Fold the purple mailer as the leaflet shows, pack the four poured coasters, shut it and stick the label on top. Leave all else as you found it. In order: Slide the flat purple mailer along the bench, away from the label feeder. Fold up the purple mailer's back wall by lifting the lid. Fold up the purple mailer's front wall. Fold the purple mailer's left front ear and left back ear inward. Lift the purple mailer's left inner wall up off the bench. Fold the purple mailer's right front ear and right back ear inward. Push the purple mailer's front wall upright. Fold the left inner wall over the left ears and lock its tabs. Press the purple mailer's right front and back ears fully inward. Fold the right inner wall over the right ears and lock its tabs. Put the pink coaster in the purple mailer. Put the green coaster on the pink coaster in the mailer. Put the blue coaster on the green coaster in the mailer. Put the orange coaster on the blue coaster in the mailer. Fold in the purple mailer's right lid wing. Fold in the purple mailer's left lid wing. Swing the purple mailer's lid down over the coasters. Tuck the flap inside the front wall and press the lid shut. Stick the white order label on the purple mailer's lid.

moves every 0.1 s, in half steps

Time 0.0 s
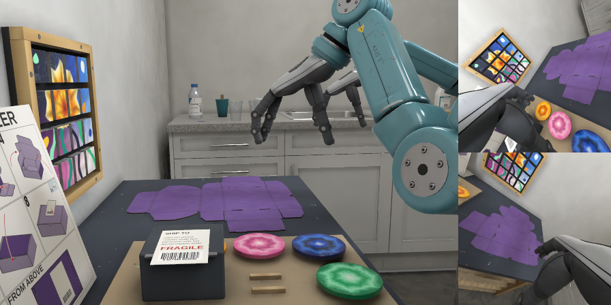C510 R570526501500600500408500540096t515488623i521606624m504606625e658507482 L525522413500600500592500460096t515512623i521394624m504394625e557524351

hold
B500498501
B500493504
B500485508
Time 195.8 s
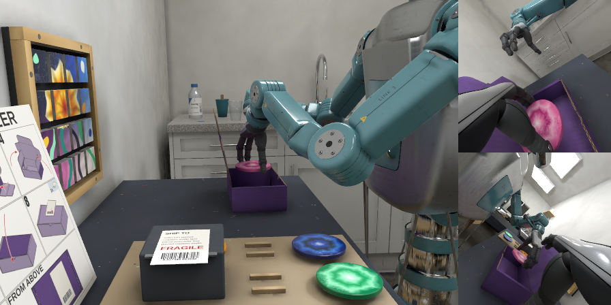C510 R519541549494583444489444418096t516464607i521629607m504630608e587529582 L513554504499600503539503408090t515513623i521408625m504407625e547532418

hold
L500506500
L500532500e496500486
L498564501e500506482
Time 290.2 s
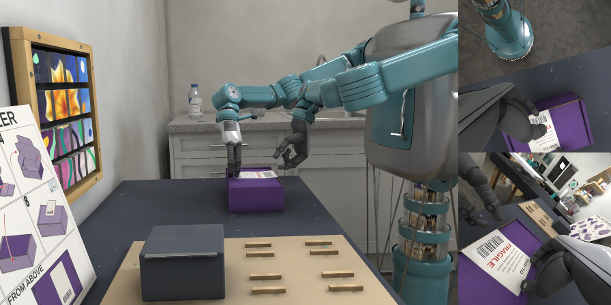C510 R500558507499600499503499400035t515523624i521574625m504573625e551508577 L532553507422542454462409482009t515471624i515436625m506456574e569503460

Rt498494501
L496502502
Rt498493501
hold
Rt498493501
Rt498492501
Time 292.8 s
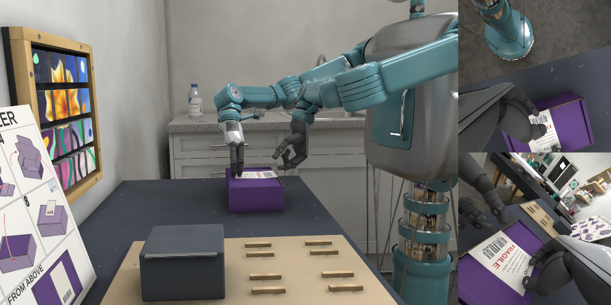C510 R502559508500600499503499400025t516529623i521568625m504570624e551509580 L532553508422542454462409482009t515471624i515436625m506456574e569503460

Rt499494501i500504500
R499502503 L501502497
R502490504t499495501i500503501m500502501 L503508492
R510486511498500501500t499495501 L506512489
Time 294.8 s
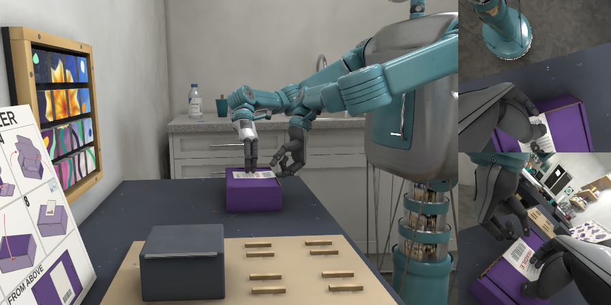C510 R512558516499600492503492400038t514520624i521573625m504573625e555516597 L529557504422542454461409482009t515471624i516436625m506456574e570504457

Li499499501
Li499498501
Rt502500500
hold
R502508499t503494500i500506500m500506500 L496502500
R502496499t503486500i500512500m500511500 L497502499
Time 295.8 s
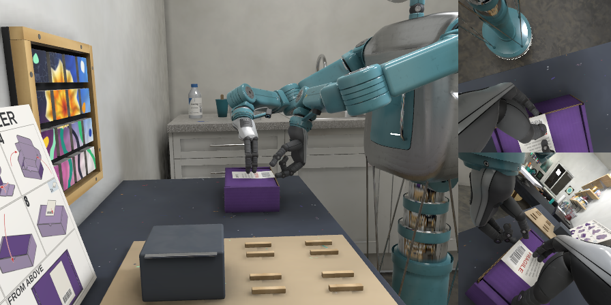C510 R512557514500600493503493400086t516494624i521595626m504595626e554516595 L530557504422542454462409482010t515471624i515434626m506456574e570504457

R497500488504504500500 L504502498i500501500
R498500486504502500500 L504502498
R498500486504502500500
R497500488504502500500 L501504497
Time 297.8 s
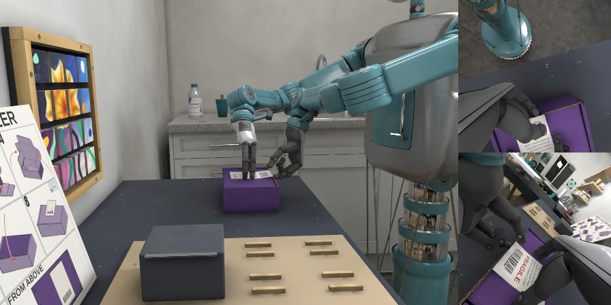C510 R511559509499600498500498400094t515492624i521601626m503602625e553515589 L527558503422542454461410482010t515471624i515435626m506456574e570505457

hold
Li500500499
Rm502500501
Rm502500501
R501510502504500498500m502499501 L496496500
L494494501i499501500
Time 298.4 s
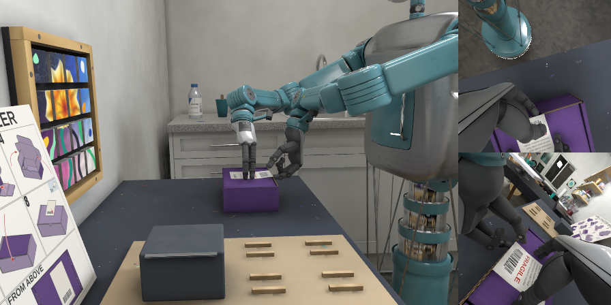C510 R511559509499600498499498400094t515492624i521601626m504603625e553515589 L527558503422542454461409482010t515471624i515434625m506456574e570504457

Rm502499501 L492492502i499502500
L492490502
Rm502499501 L488490503i500505500
Rm502498501 L487492501
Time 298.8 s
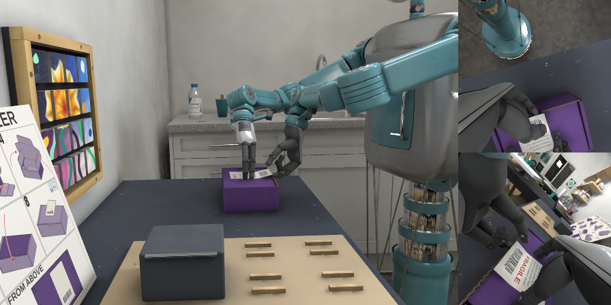C510 R510559509499600498499498400094t515492624i521601626m504602625e553515589 L526556504422542454461409482010t515471624i515434626m506456574e569503457

L489496501i500503500
L492500502i500499500
L493500503
L493500503
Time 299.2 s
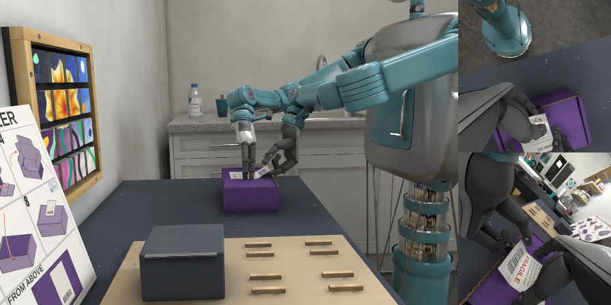C510 R510559509499600498499498400094t515492624i521601626m505602625e553515589 L524556504422542454462409482009t515471624i515436626m506456574e569503458

Rt501501501m501497501 L496500500
hold
Rm501497500
Rm500499500
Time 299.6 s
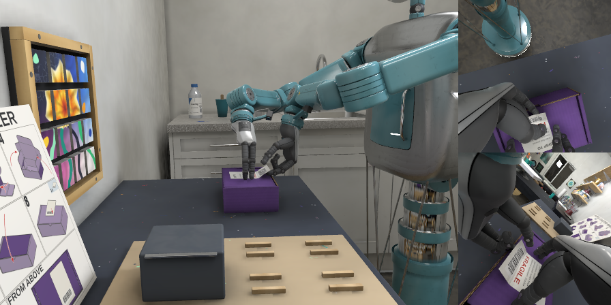C510 R510559509499600498499498400094t515493624i521601626m504602625e553515589 L524556504422542454462409482010t515471624i515436626m506456574e569503459

Rt500506501i499496501m500498500
R504510503t500511503i499493502m500496501
Rt500512502i500492501m500495501 L502500499
Rt500508502i500496501
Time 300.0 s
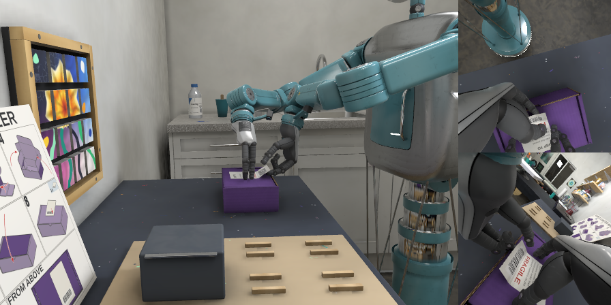C510 R511559509499600498499498400087t515497625i521595627m504602625e553515589 L524556504422542454462409482010t515471624i515436626m506456574e569503458

Rt501505501i500499500m501496501
Rt501502500i500502499
Rt501503500i500501499
R501508502t500504501 Lt500498500i500503500
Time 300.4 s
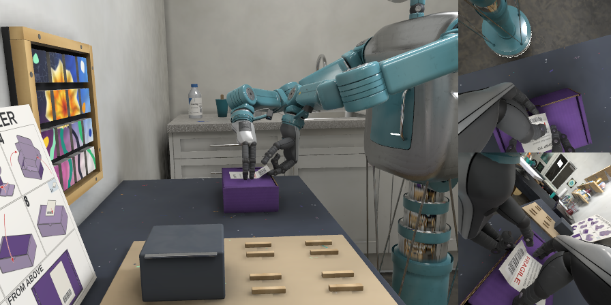C510 R511559509499600499499499400086t515498625i521595627m504602625e553514588 L524556504422542454462409482010t515471624i515436626m506456574e569503458

R501496502t500501501i500502500m500498501 L499502503t500496500i500505500
R496484502t500495499i500507499m500501500 L499506507t500496500i500506500
R477484498502498499500t501490497i500509498m500505500 L501508511t500496500i501506500
R455490493502496499500i500507498 L501508511t500496500i501506500
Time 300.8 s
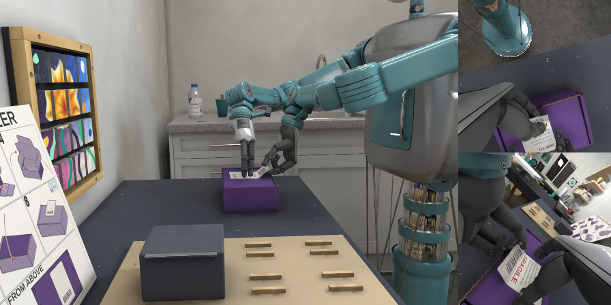C510 R509557509500600500500500400093t515494625i521602626m504603626e552513587 L524557505422542454462409482003t515467624i516441626m506456574e569503460

R445496491500496500500t500494498 L501508506t500496500i501506500
R447498492500496500500 L502506504t500496500i501506499
R466506494 L502506504t500496500
R486512498 L502506504t500496500
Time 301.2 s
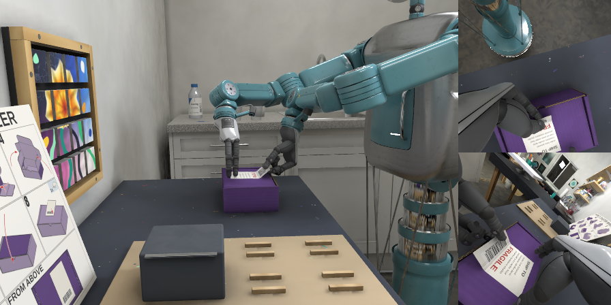C510 R499557507501600500503500400096t515489623i521605624m504605626e550506575 L524558506422542454462409482000t515462624i517448625m506456574e569504461

R495516503 L502506504t500499500i499500500
R498514501 Lt501495498i501505498m500500499
R500512500 Lt501491496i502510496m500500497
R500516500 Lt501488495i502512495
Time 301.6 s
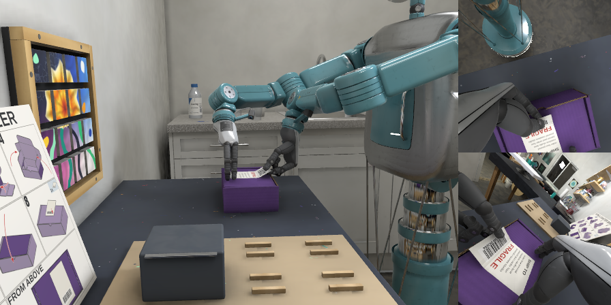C510 R498559507500600499503499400096t515489623i521605624m504605625e550507574 L524559507422542454462409482000t515461624i517449625m506456573e569505461

Lm500500497
L497500499501500497500t501489496m500500497
Rm499502500 L496494500501500493500m500500497
Rm499503500 L491488500499500489500m500500497
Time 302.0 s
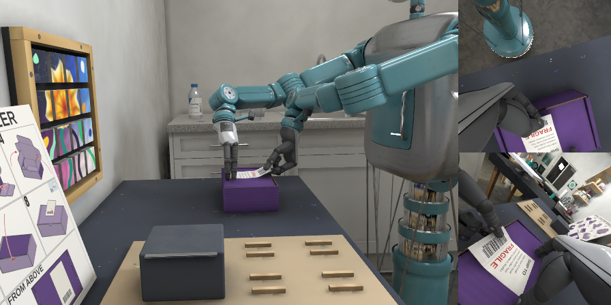C510 R498559507499600498503498400096t515489623i521605624m505604625e550507575 L524558507423544454460410482000t515460623i517450625m506456569e569504461

R501514502 L487486500500500487500m500500497
L487484500500500487500m500500497
Rm499503501 L489482501501502488500
L491482500501502493500m500500497
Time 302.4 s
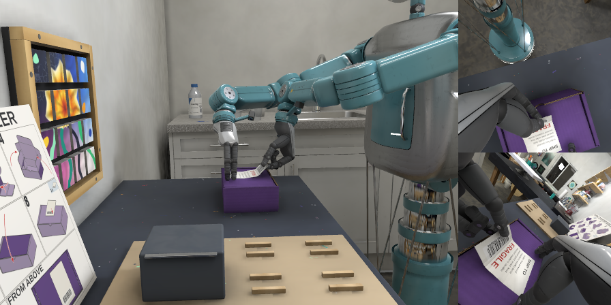C510 R498559507499600498503498400096t515489623i521605624m504605625e550507575 L522555507427551454452414482000t515460623i517450625m506456566e568502463

Rt501500500m499503501 L490482498500500496500
L490482498500500496500
L493488499m500499499
hold
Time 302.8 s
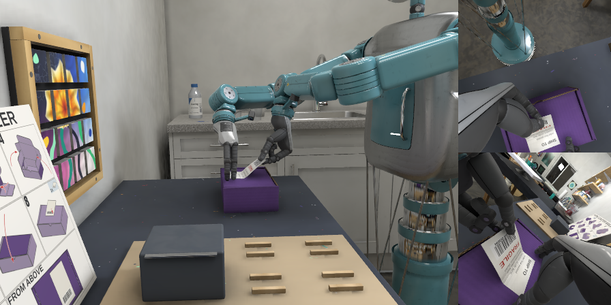C510 R498559507499600498503498400096t515489623i521605624m504605625e550507575 L521552507428553455449416482000t515460623i517450625m506456563e568500463

hold
Rm499504501
L498500501
L496494500
L493486499
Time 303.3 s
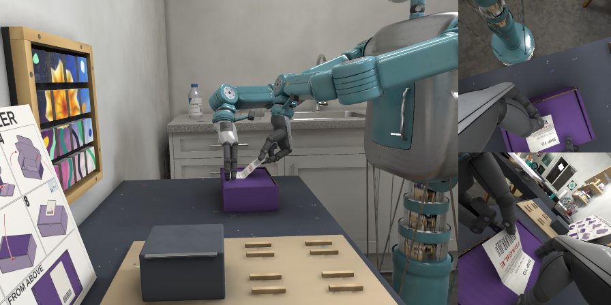C510 R498559507499600497503497400096t515489623i521605624m504605626e550507575 L521551507428553455449416482000t515460623i517450625m506455563e568499463

Rm499504500 L491482500
L491480500
L493478499
Rm499504499 L492482497501498502500
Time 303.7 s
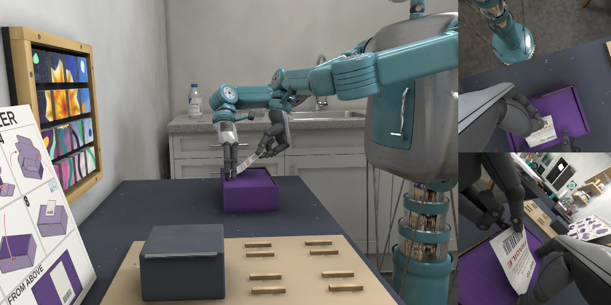C510 R498559507499600497503497400096t516489623i521605624m504606626e550507575 L519547507428553455449416482000t515460623i517450624m506455563e567497463

L495484498499498507500
L497486499499500516500
L499492498499500525500
Rt499500500 L501498497499500531500
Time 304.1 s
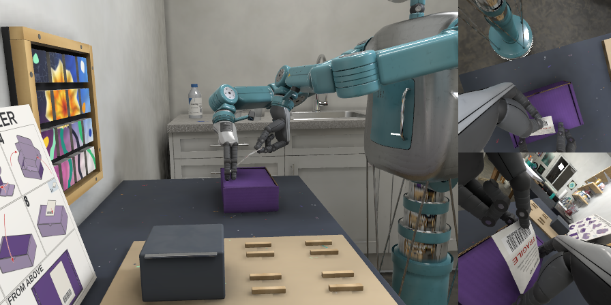C510 R498559507499600498503498400096t516489623i521605624m504606625e550507575 L518544507423545454459411482000t513460623i517450624m506455563e567496462

L502506499498500534500e501502488
L502510499498500534500
L500508500499500522500
Rm499504501
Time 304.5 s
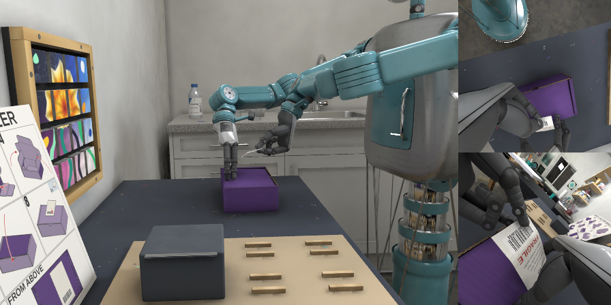C510 R498559507499600498503498400096t515488623i521605624m504606625e550507575 L519544507415526454479404483000t513460623i517450624m506455563e567497460

Lt505490496
hold
hold
hold
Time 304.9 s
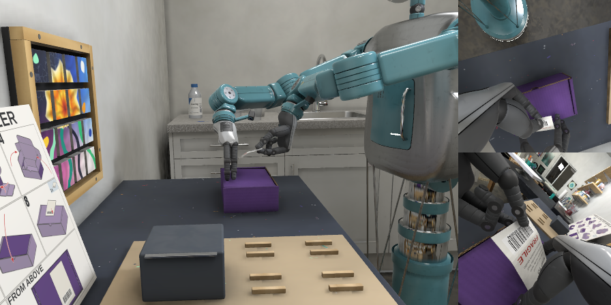C510 R498559507499600498503498400096t515488623i521605624m504606626e550507575 L519544507415526454480404483000t514460623i517450624m506455563e567497460

hold
L496502497
hold
hold
hold
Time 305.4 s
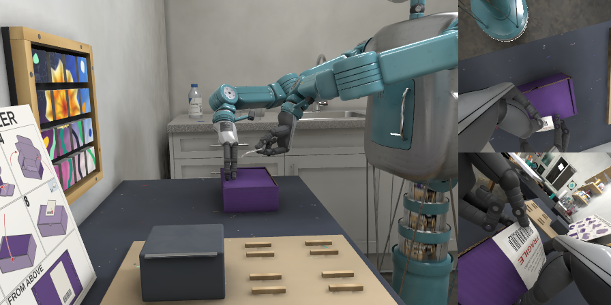C510 R498559507499600498503498400096t515488623i521605624m504606626e550507575 L519544506415526454480404483000t514460623i517450624m506455563e567497460

R503496501m499504500 L497504499506498499500
R503478501506498499500 L495506498513494500500
R502462499m500501499 L495508498518494500500
R503454501502498499500m501497499 L497508499518494500500
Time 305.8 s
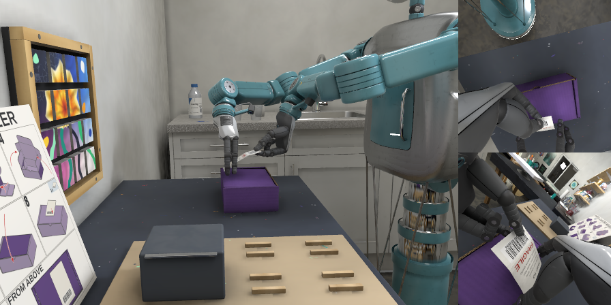C510 R498554507499600500504500400096t515488623i521605624m503609625e550506576 L518546506417531454480406473000t514460623i517450624m506455563e568498458

R504456503m501497500e490476511 L499510498516494501500
R501460502 L497510499514494502500
R500476500 L497506499509496500500
Rm500499500 Lt506489497
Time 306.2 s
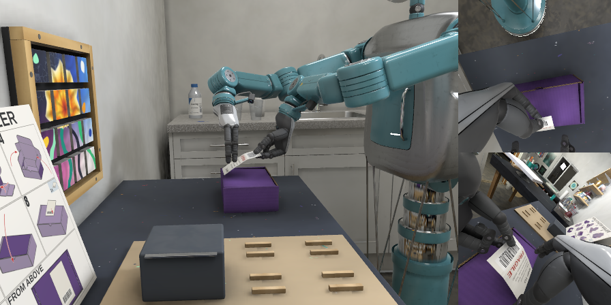C510 R499547507500600500504500400096t515488623i521605624m504606625e548502578 L517547506418534453482408464000t514460623i517450624m506455563e569500455

R500500500 L500500500
hold
hold
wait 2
L503500501
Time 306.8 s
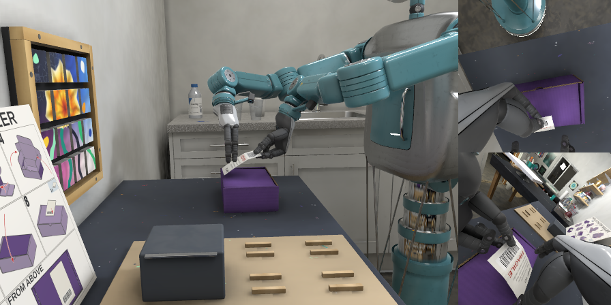C510 R499547507500600500504500400096t515488623i521605624m504605625e548502577 L517547506418534453482408465000t514460624i517450624m506455563e569500455

hold
hold
hold
Rt500511501i500496501m500494500 L500504500500502500500
Rt500516501i500491501m500489500 L503508501498504501500
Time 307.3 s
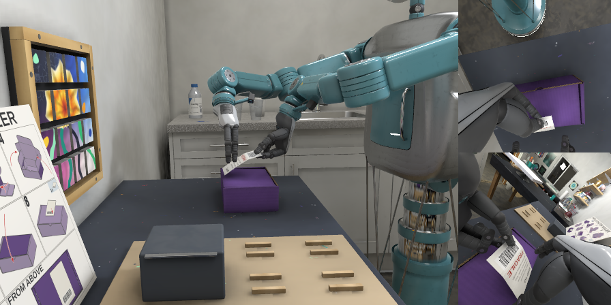C510 R499547507500600500504500400096t515491623i521604625m504604625e548502577 L518547506418534454482408465000t514460624i517450624m506455563e569500455

Rt500515501i500490501m500488500 L504510500498506501500
Rt500513500i500488500m500488500 L504508500497506499500
Rt500514500i500489500m500488500 L504508498
Rt500514500i500489500m500488500 L502510499
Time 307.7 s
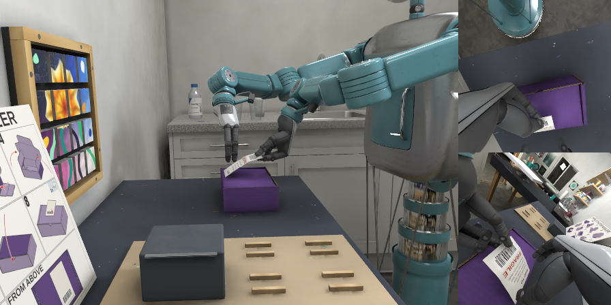C510 R499547507500600500504500400064t515510624i521589626m504588625e548502577 L519549506417534456480408467000t514460624i517450624m506455563e569501454

Rt500506500i500489500m500488500 L500510500499500494500
Rt500503500i500489500m500489500 L500506500499500485500
Rt500502500i500496500m500495500 L503504501500500482500
Ri500495500m500496500 L503504501500500480500
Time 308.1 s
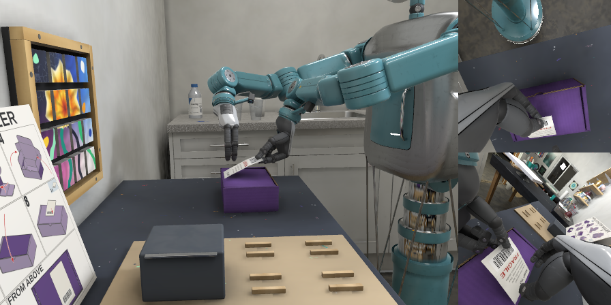C510 R499547507500600500504500400044t515517624i521577626m504575625e548502577 L519551506420540456473410467000t514460624i517450624m506455563e569501455

Rt500503500 L500506500500500480500t506489496i501509497
Ri500496500 L500508500502500481500
Rt500501500 L500510500502498481500
L500510500500498482500
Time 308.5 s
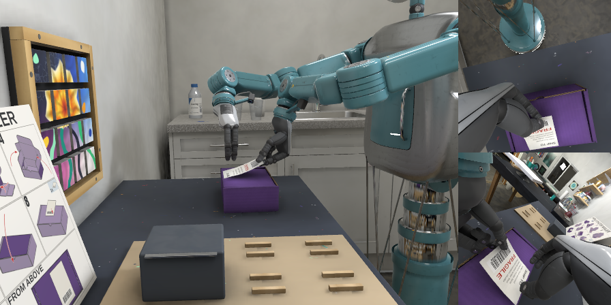C510 R499547507500600500504500400038t515520624i521573626m504573625e548502577 L519553506426552456460415466000t515460624i517450625m506455563e569501457

L500510500499500485500
R502502499 L502510499499500487500
R509512500 L502508499499500489500
R518524500 L502508499500500491500
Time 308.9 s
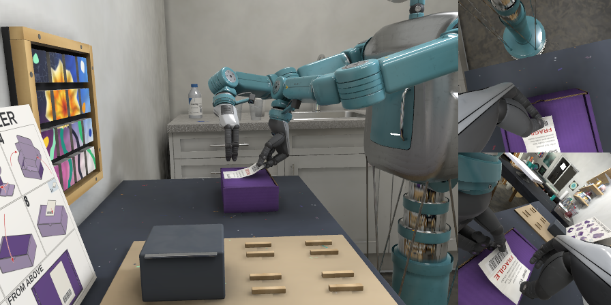C510 R499548507500600500504500400038t515520624i521573626m504573625e548503578 L520555506432558456452419467000t515460624i517450625m506455563e569501459

R521528501 L500508500501500493500
R521530501 L501510502500500496500
R516528501 L501510502500500496500
R510528502 L500508500500500496500
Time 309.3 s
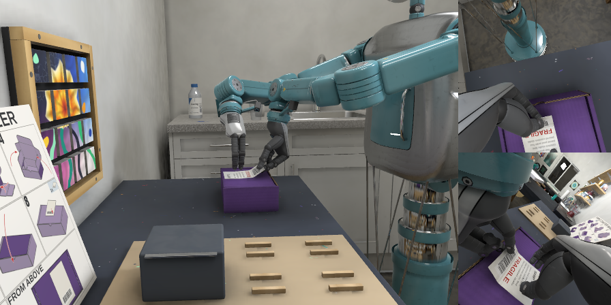C510 R504554507500600500504500400038t515520624i521573626m504573625e550508581 L520557506435561456449421466000t515460624i517450625m506455563e569502460

R504526500 L500504500
R502524499
R500522500
R500522500
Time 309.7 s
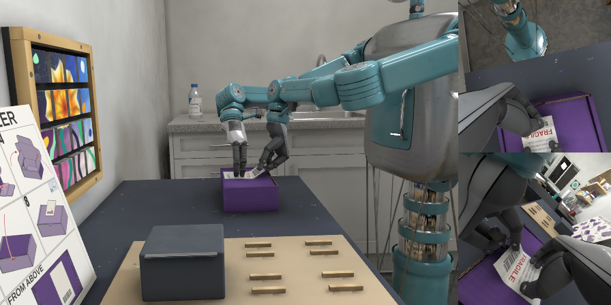C510 R504559507500600500504500400038t515520624i521573626m504573625e551510581 L520558506435562456448422466000t515460624i517450625m506455563e569502460

Rt500501500i500501500
R499516503
Rm500501500
Rm500502501 L500500500
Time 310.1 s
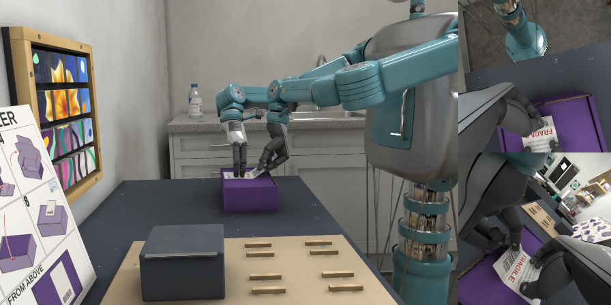C510 R504559507500600500504500400038t515519624i521572625m504573625e551510580 L520558506435562456448422466000t515460624i517450625m506455563e569502461

Rt500502500 Lt500505500i501500500
Lt501504500i501500500
Ri501502500m499502501 Lt502503499i500499500
Lt501505500i499500500
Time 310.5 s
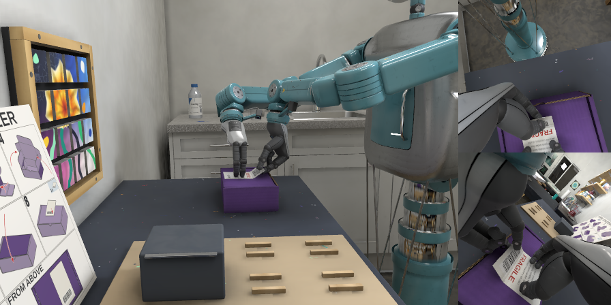C510 R504559507500600500504500400039t515519624i521573625m504573625e551510580 L520558506435562456448422466000t516464623i517449625m506455563e569502461

Rt500503500 Lt499507501
Ri500501500 Lt498508501i500501500
Lt497508501
Rm500502501 Lt498507500
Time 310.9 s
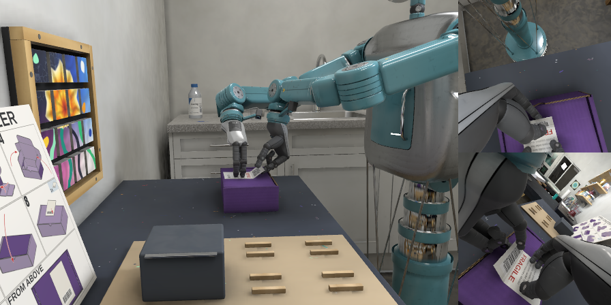C510 R504559507500600500504500400039t515520624i522574625m504573625e551510580 L520558506435562456448422466005t514473624i517449625m506455563e569502460

hold
Rt500503500m500503501
Lt500500499
R501516502i499500500 Lt500499500
Rt500504501i499499500m500503502
Rt500504500
hold
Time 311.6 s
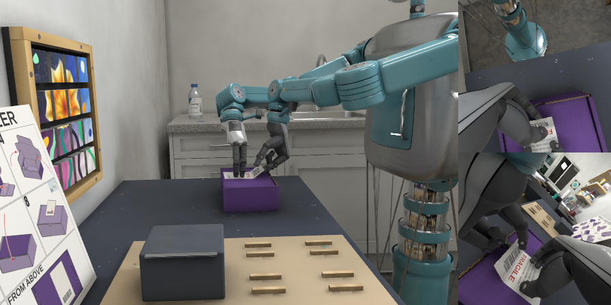C510 R504559507499600500504500400038t515520625i521574625m504573625e551510580 L520558506435562456448422466007t513475624i517450625m506455563e569502461

L497502499
hold
hold
L499502498
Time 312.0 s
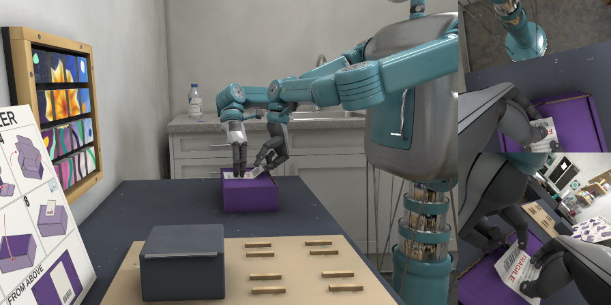C510 R504559507499600500504500400038t515520625i521573625m504573625e551510581 L520558506435562456448422466007t513475624i517450625m506455563e569502461

Rm500503501 L502502499
L504502498
L506502499
L506502499t500501500
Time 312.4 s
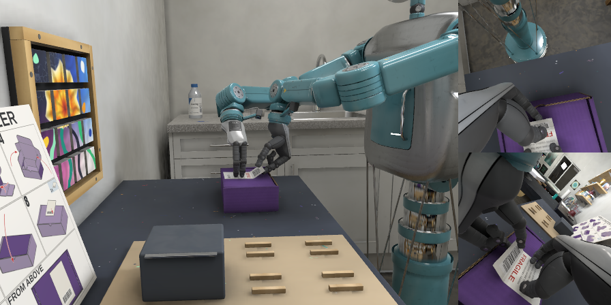C510 R504559507499600500504500400038t515520625i521573625m504573625e551510581 L521558506435562456448422466008t513475624i517450625m506455563e569503460

Rt500504499m500503501 L504502500
Lt500502500
hold
hold
L504500500
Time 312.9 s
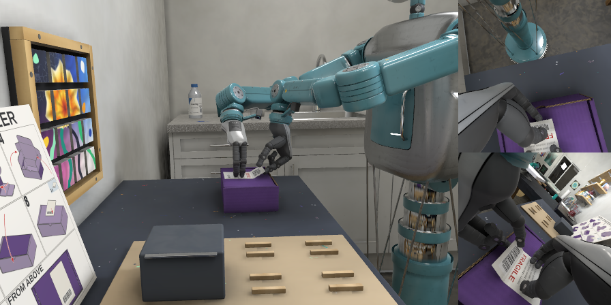C510 R504559507499600500504500400037t515521624i521573625m504573625e551510581 L522558506435562456448422466009t513477624i517450625m506455563e569503460

Rt499503500i501500500 L511500499
L517498499
Rt499502500 L522496494501500502500
Rm500504502 L531492486499500507500
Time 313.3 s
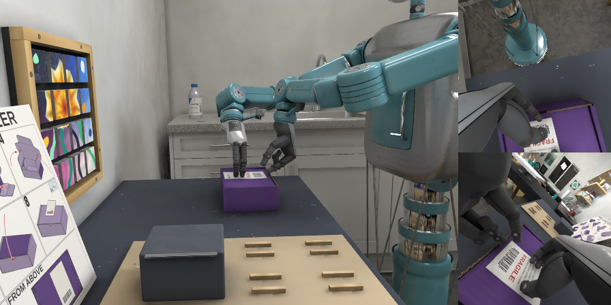C510 R504559507499600500504500400037t515521624i522573625m504573625e551510581 L526557506435562456448421466009t513477624i517450625m506455563e569503457

L540484472500500513500
R498512501 L542474454501500517500
R496506500 L536468436500500518500
R485506501 L530464426499500521500
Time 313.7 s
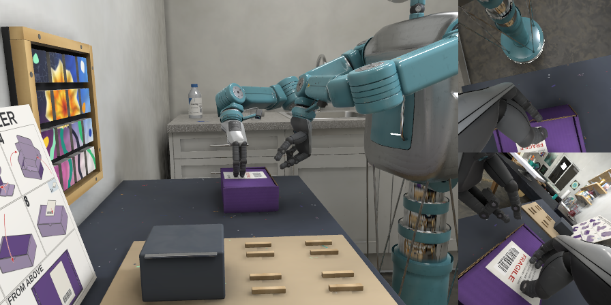C510 R504559507500600500504500400036t515522624i522573625m504573625e551510580 L534552497428554456458416466009t513477624i517450625m506455563e572503445

R476506500t499500500m499504502 L526464424499500521500
R470506501t500498500 L524466429500500518500
R471506500 L520470440501500515500e528478438
R480510500 L512482465500500509500
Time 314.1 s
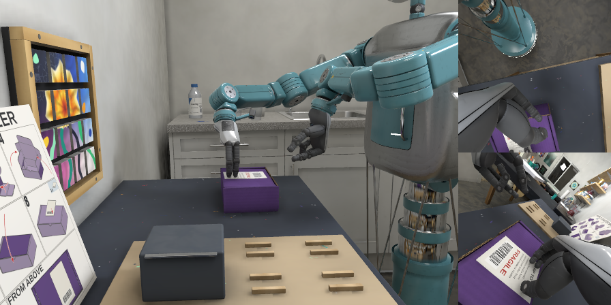C510 R499558507500600499505499400038t514521624i522573625m504574626e550506574 L539544482421543457470411466009t513477624i517450625m506455563e578499429

R490512502t501499500 L503494488
Rm499503501
R500510504
R508508503m499502501 L498502501
